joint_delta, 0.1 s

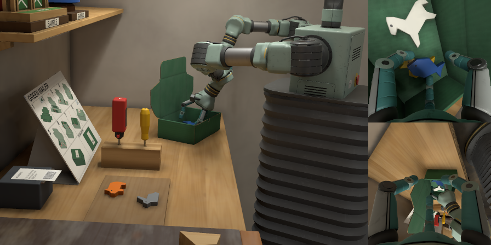R joints 98 57 -95 95 -103 83 49, 559 -284 1070, 22 31 -92, -82 58 0, 54, tips 0 -35 147, 30 17 147, -30 17 146. L joints 85 -7 -112 79 -148 92 84, 562 -77 899, 48 14 -87, 83 23 50, 71, tips 0 44 147, 38 -21 147, -38 -22 147. Torso joints 427. Base. Camera -312 1636 1438, 45 -85 -27, -88 -48 5

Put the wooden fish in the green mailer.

R500500500500500500500501t500500500i500500499m500500500 L500500501496501498498508t500503500i506496500m498498500 B500500500
